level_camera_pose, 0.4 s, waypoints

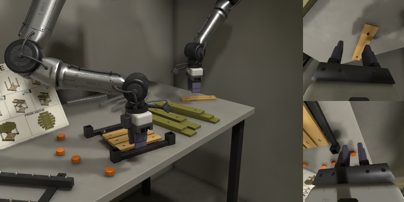R -47 481 952, 0 100 0, 55 0 -84, 24. L 192 503 1537, 1 100 0, -19 0 98, 52. Base. Camera 1317, 0 35 94, 100 1 0
R488620488500600500555500416024 L548626634501600500481500598052 B500500500

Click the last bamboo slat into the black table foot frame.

L556628645501600500487500599052
